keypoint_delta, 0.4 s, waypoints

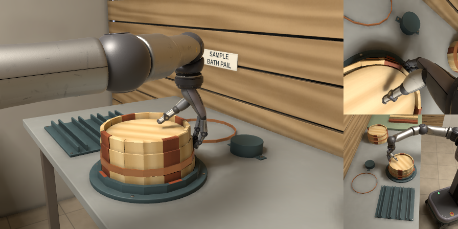R 16 287 803, -57 82 -4, 82 57 7, 81, tips 12 -11 103, 18 90 104, 4 89 104, -10 91 102. Base. Camera 380, 0 29 96, 100 0 0

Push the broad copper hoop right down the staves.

R510513500488479500477494499t500500500i500500500m499500502r500499500
